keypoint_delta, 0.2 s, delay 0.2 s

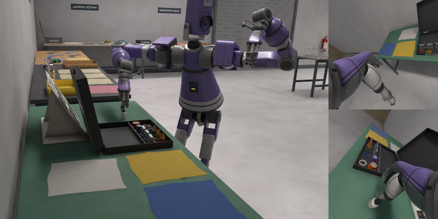R -194 456 1712, 0 100 0, 3 0 -100, 30, tips 15 24 125, 23 69 125, 6 69 125, -10 40 66. L 395 173 1470, 0 100 0, 41 0 91, 96, tips 15 12 123, 21 -106 124, 4 -106 125, -13 -107 122. Base. Camera 556, 1 27 96, 100 -3 0

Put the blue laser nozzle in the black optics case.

R463502560498500505503500497t500500500i500500500r500500500 L500500500500500500500500500 B500500500
